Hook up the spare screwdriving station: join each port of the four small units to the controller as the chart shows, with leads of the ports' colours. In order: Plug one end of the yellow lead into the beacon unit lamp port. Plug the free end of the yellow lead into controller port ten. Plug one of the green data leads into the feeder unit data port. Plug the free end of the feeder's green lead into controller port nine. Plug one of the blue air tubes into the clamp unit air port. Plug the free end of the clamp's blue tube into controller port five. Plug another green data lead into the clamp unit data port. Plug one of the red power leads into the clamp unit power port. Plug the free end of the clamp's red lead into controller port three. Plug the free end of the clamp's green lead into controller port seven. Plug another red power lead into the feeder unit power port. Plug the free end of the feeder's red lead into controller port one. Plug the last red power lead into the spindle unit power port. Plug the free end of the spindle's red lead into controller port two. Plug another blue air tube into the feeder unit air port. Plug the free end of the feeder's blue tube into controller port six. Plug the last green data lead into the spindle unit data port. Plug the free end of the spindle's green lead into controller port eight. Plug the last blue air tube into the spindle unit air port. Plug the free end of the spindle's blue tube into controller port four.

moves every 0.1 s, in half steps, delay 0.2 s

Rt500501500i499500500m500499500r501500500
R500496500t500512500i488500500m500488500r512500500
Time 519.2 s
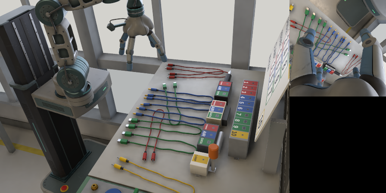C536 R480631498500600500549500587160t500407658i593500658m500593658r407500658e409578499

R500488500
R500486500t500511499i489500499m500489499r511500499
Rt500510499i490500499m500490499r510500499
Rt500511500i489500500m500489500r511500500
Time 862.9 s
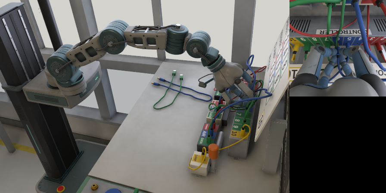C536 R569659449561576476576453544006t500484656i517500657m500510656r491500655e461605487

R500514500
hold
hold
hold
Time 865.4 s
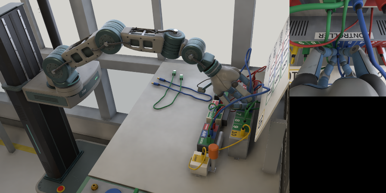C536 R568662449566570474572449546006t500485656i517500657m500510656r491500655e458605487

R503510499
R500502500
R497496501
R497496501501502498500
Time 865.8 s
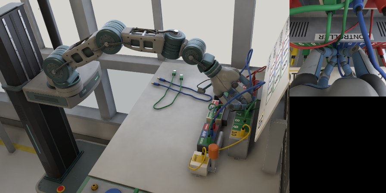C536 R568663449566571474573449546006t500485656i517500657m500510656r491500655e458605487

R500496500
hold
hold
R500500500
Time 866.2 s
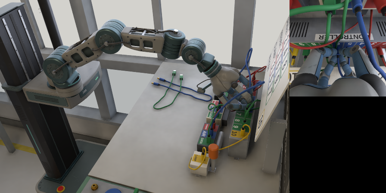C536 R568662449566571474573449546006t500485656i517500657m500510656r491500655e457604487

R500504500500500500500t500525485i461500471m500465472r534500473
Rt500517490i470500480m500475481r524500482
R500500500t500503497i491500493m500497495r503500495
Rt500492501i506500500m500513501r487500502
Rt500491502i508500500m500515502r484500502
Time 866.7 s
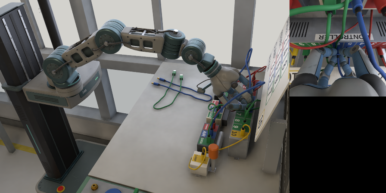C536 R568662449566571474573449546007t500484656i517500657m500510656r491500655e457604487

Rt500490502i508500501m500517503r483500503
R500498500t500491503i507500501m500515503r485500503
R494490504t500492503m500513503r488500503
R486478507m500512503r490500503
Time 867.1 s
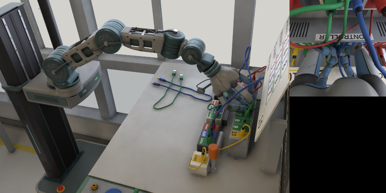C536 R568662449566571474573449546024t500477656i524500657m500520656r478500656e457604487

R480464510t500501499i496500498m500500501r501500499
R473456514t500508496i488500495m500489496r512500495e469474505
R463454522501500503500t500513494i482500492m500481492r520500491
R455458530504502506500t500501500i500500501m500499499r501500500
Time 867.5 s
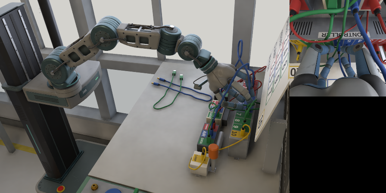C536 R564658450566570473573449546032t500474658i525500657m500525657r472500657e454601487

R439464544506504510500t500503499i497500499m500496498r503500499
R427472561508504515500t500494504i511500506m500512506r491500506
R416474571511506519500t500496502i510500504m500512505r494500503
R415484573512508521500i508500503m500509504
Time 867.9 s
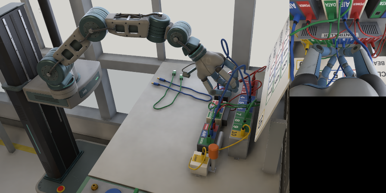C536 R554650458562574475576451543016t500481655i516500654m500515653r482500654e445593490

R419496574512508521500i503500501m500503501
R422506581515506520500r499500501
R426518582517506521500i499500500e465486519
R430530582517508521500
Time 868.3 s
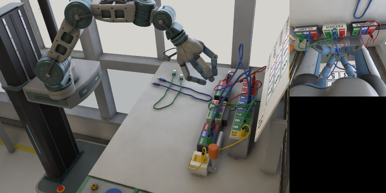C536 R536647475551583479584458535030t500476657i525500657m500525658r476500657e433582497

R432534583517508519500
R435536586519508520500
R434536584519508520500
R434536584517506521500
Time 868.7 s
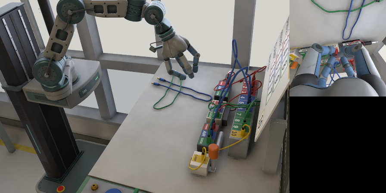C536 R521652493539591487590466526029t500476657i524500657m500525658r476500658e426579501

R435536586517506519500
R435538586517506519500
R438544579516506523500
R444554571510504525500
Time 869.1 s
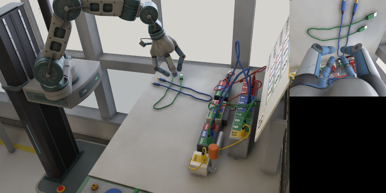C536 R507660511526597497595475518029t500476657i524500657m500525658r476500658e422577504

R457566559504504524500
R463570545500502524500
R474560532497500521500
R482546520497500516500e532522517
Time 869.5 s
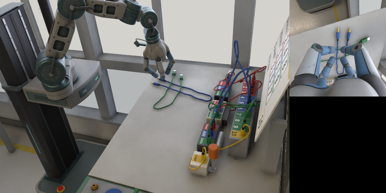C536 R495672526510600501599490513029t500476657i524500657m500525658r476500658e424578508

R490526511e515520509
Re505508503
hold
hold
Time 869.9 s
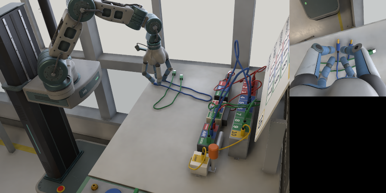C536 R492680529500600500599500513029t500476657i524500657m500525658r476500658e430582511

R499502502496500494500
R496502503491502487500
R496504505485502480500
R496506505480502477500
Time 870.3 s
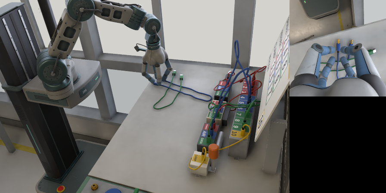C536 R492681530503600498599497513029t500476657i524500657m500525658r476500658e430582512

R496506505483502479500
R498506504488502483500t500504500i495500500m500495500r506500500
R500512500
R500516500497500496500t500504500i495500500m500495500
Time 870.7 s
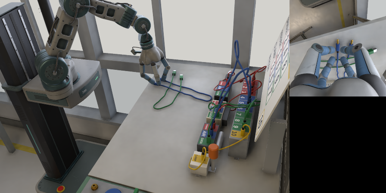C536 R491682530518597486598484512029t500476657i524500657m500524658r476500658e424580516

R500512500498500499500t500501500i498500499m500497499r503500499
Rt500501500i498500499m500497499r503500499
R500504500i498500499r503500499
R502506501
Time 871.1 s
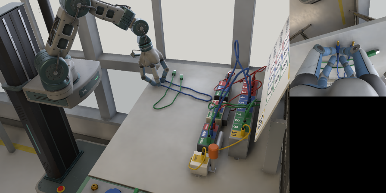C536 R491684530520597484598482512020t500480657i519500657m500519657r482500658e424580518

R500508500
R498508499500498500500t500501500m500499500
R492506485500492500500
R483502470500484500500i499500500
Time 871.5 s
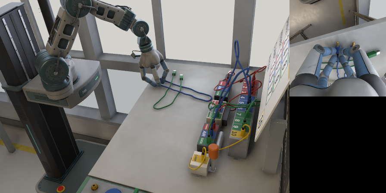C536 R492685530520597484598482512018t500481657i517500656m500517657r484500657e425581518

R475502455500476500500
R469502448500472500500
R468502445500470500500
R471500444500470500500
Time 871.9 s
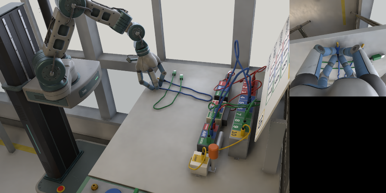C536 R488686524522597487595481526017t500481657i518500657m500517657r484500657e421579515

R475500444499470502500
R479502441499472502500
R483502441500472500500
R484502440500472500500
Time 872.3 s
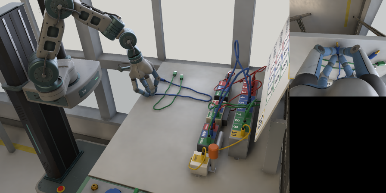C536 R482686512525597492587482546016t500481657i518500657m500517657r484500657e413576507

R486500440500472500500e476504471
R486500440500472500500
R489500439500472500500
R496502438500470500500
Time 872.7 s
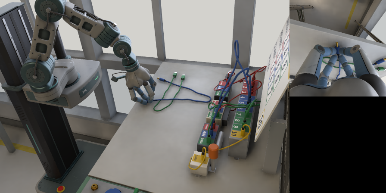C536 R479686499526597497575482563016t500481657i518500657m500517657r484500657e408575501

R499502437500470500500
R499502437500470500500
R502500439500470500500
R504500440500472500500
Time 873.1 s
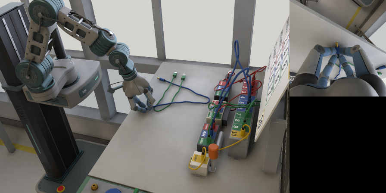C536 R477686486526597503559482579016t500481657i518500657m500517657r484500657e406576494

R508502440500476500500
R511502439500480500500
R515502441500480500500
R516500443500482500500
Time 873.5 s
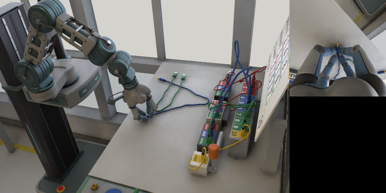C536 R478686474524597508542482589017t500481657i518500657m500517657r484500657e408578486

R516502448500484500500
R514502456500486500500
R508502473
R503502488499498497500
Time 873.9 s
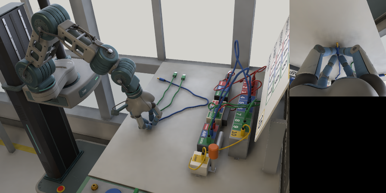C536 R481686462523597512530482594016t500481657i518500657m500517657r484500657e412582479

hold
hold
hold
hold
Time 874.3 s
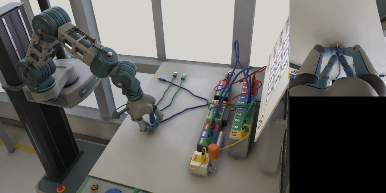C536 R482686460523596512528481594017t500481657i518500657m500517657r484500657e413584477

Ri499500500
Rt500498500i502500500m500502500r498500500
Rt500495500i505500500m500505500r495500500
Rt500493500i507500500m500507500r492500500
Rt500493500i507500500
Rt500494501i507500501m500504501r495500501
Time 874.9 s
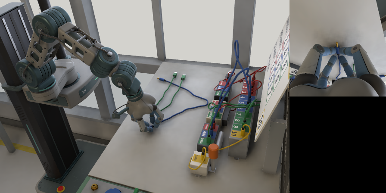C536 R482686460523596512528482594021t500479657i520500657m500519657r482500657e413584477

Rt500495501
R499490502
R499472502t500502500i496500499m500495498r505500498
R503462508502506501500i495500498m500495498r505500498
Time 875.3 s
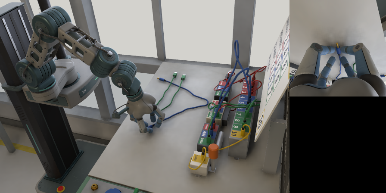C536 R482685460523596512528482594031t500474657i526500657m500524657r476500657e413583477

R507466519503516504500t500502499i497500499m500498499r501500499
R512478530505526504500t500499500i502500501m500504501r496500501
R514488540507532503500t500498501i504500502m500506502r494500502
R514492540507536503500m500505501
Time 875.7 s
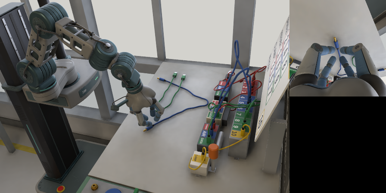C536 R483679462523597511536481591026t500476657i523500656m500521656r479500656e411581479

R513492542507538503500e501496521
R515490543507536503500r499500500
R513492542507536503500
R515494543507536503500
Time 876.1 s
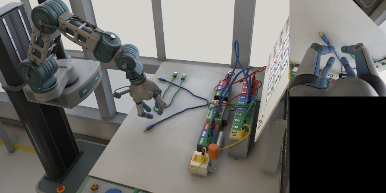C536 R486677471524597510559477577033t500474658i526500658m500526657r474500658e411579484

R515492543506536505500
R513490542506538505500
R513492542507538503500
R513492542507536503500
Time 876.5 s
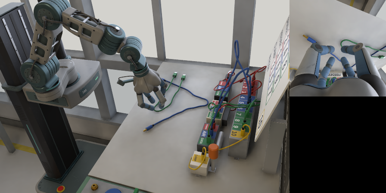C536 R489675480523597509579476557033t500474658i526500658m500526657r474500658e412577488

R513492542507536503500
R515492543507536503500
R515492543507536503500
R513494542507536503500
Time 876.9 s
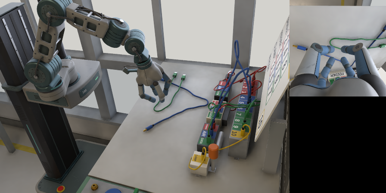C536 R492673489523597507592476532033t500474658i526500658m500526657r474500658e414576492

R513494542507538503500
R513492542506538505500
R513490542506536505500
R513492542507536503500
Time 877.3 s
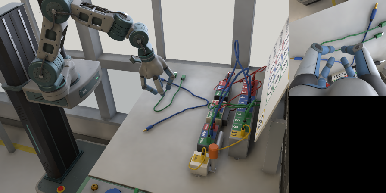C536 R495672498522597506597478504033t500474658i526500658m500526657r474500658e416575496

R515492543507536503500
R515492543507536503500
R514492540507538503500
R514492540507538503500e511508514
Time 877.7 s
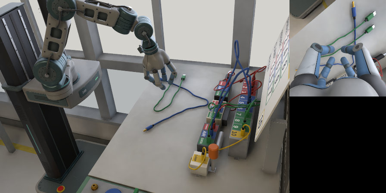C536 R498670507521598505595481476033t500474658i526500658m500526657r474500658e420575500

R515492543507536503500
R513492542507536503500
R515492543507536503500
R513494542507536503500
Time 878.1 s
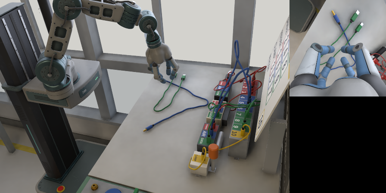C536 R501668516520598505585486450033t500474658i526500658m500526657r474500658e423576503

R513492542507536503500
R513492542507538503500
R513492542507538503500
R516498545506536505500
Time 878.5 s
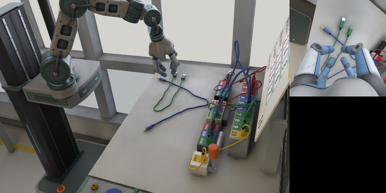C536 R504667525518598505569491428033t500474658i526500658m500526657r474500658e426576507

R517510548505534509500
R518532551500526513500
R519554549495516520500
R517562543495508520500
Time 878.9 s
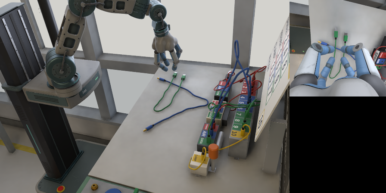C536 R508668535514599504547497412033t500474658i526500658m500526657r474500658e432578512

R513554533495502515500
R505534518498500510500
R501514507498500504500
hold
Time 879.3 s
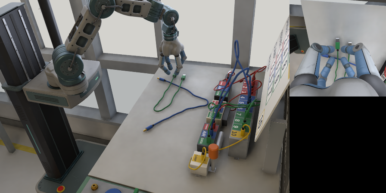C536 R511679543501600500543500410033t500474658i526500658m500526657r474500658e447585520

hold
R500500500493498501500
R502502501485498504500
R503504504479498508500
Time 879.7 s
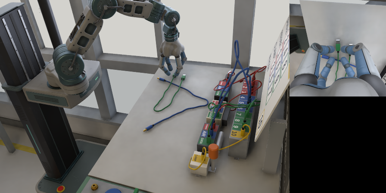C536 R511680543500600499543499410033t500474658i526500658m500526657r474500658e449586521

R500506504473500510500
R500506504473500510500
R500506504479498508500t500505500i494500500m500495500r505500500
R499510502488498503500
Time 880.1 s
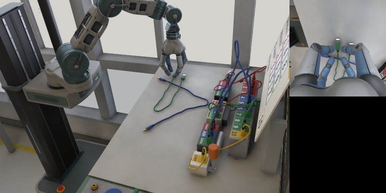C536 R511681543494598484544488411034t500474658i526500658m500526657r474500658e453588529

R498514499493500501500t500505500r505500500
Rt500502499i497500499m500498499r503500499
R502504501t500504498i495500497m500495498r505500498
R500504500t500501500i499500500m500498500r501500500
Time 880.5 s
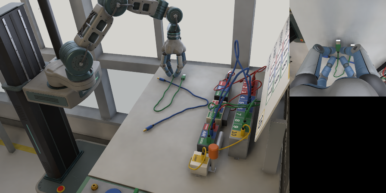C536 R511683543491597476545482412024t500479658i521500658m500522657r479500658e456590536

R500508500
R500510500
R501510503500498500500
R508508515500492500500
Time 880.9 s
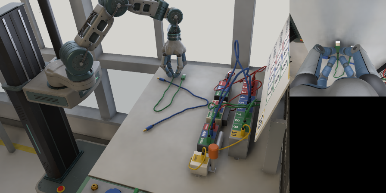C536 R511684544492597475545482413020t500480657i519500657m500520657r480500657e457591536

R519508531500484500500t500499500
R523508544500474500500i502500501e511518529
R523506544500468500500
R515506534500464500500t500499501
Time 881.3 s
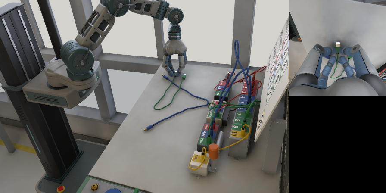C536 R513685548494597475552482416020t500481657i519500657m500520657r480500657e458592539

R510506525500462500500t500499501i503500501
R504506520500462500500
R503506517500462500500
R501506516500460500500
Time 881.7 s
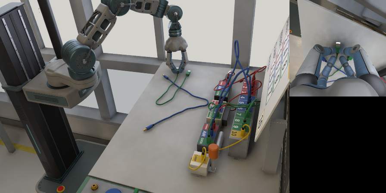C536 R516685554500597475571482432021t500480657i519500657m500520657r480500657e458593543

R501506516500460500500i502500501
R501504516500462500500
R502502514500462500500
R502502514500462500500t500501500i499500500
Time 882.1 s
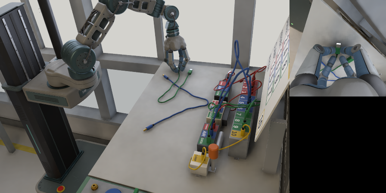C536 R517685557507597476587482455022t500479658i522500658m500520657r480500657e456591544

R502502514500460500500
R499502513500460500500t500502499
R495502511500462500500i498500500
R488502507500462500500
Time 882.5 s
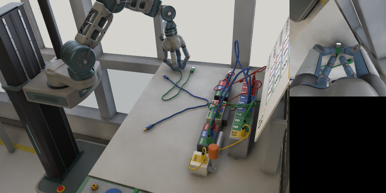C536 R518685560514597479597482481022t500478658i522500658m500520657r480500657e454590543

R482502505500462500500t500503499i498500500
R479502503500462500500
R479502503500462500500i498500499
R479502503500462500500t500504499i497500499
